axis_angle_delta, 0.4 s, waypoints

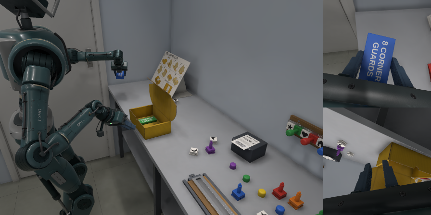R 370 -217 896, 75 7 -66, -43 81 -40, 24. L 519 466 938, 18 58 -79, 94 -35 -5, 57. Base. Camera 108 -1113 1456, 38 81 -44, 90 -43 0

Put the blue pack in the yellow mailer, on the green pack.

right position: 0.0 0.0 0.0
left position: -2.2 -15.4 1.1; rotation: -0.77 -0.02 -0.64 19.9; gripper: 5.4
base: 0.0 0.0 0.0
